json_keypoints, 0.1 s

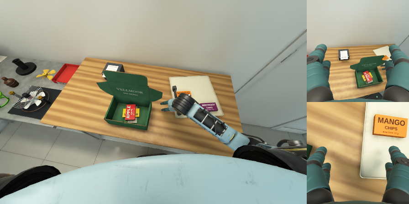R 414 -150 73, 46 -6 -89, 6 -99 9, 112, tips 19 -66 131, 19 66 131, -19 66 131, -19 -66 131. L 367 322 562, 79 -48 -39, -46 -88 13, 112, tips 19 66 131, 19 -66 131, -19 -66 131, -19 66 131. Base. Head -5 60. Camera 118 -4 647, 49 -5 -87, -9 -100 0
{"right": {"points": [359.1, -142.9, 179.0, 410.1, -84.1, 66.4, 418.5, -214.9, 78.9], "thumb": [18.6, -65.9, 131.2], "index": [18.6, 65.9, 131.4], "middle": [-18.6, 66.2, 131.2], "ring": [-18.6, -66.1, 131.2]}, "left": {"points": [272.6, 379.3, 608.3, 336.9, 264.6, 570.4, 397.8, 380.0, 552.9], "thumb": [18.6, 66.1, 131.0], "index": [18.6, -66.1, 131.0], "middle": [-18.6, -66.0, 131.1], "ring": [-18.6, 66.1, 131.0]}, "base": [0.0, 0.0, 0.000], "head": [-0.091, 1.053]}

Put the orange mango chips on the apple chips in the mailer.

{"right": {"points": [400.1, -192.9, 188.7, 455.9, -131.9, 79.7, 458.4, -263.4, 86.9], "thumb": [18.6, -66.6, 130.6], "index": [18.6, 65.8, 131.4], "middle": [-18.6, 65.6, 130.9], "ring": [-18.6, -66.5, 131.0]}, "left": {"points": [272.4, 378.7, 608.6, 336.7, 264.0, 570.6, 397.6, 379.5, 553.2], "index": [18.6, -66.2, 131.0], "middle": [-18.6, -66.2, 131.0], "ring": [-18.6, 66.2, 131.0]}, "base": [-0.1, -0.1, 0.000]}
